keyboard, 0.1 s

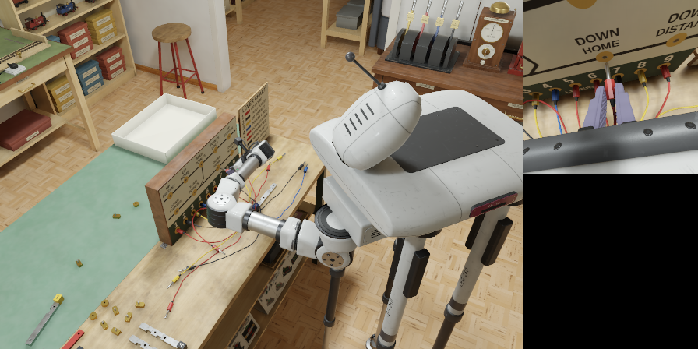R -163 1192 1393, -61 71 36, 49 -1 87, 14. Base. Camera 2157, -2 66 75, 100 3 0

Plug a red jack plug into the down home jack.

> a3 w2 x14
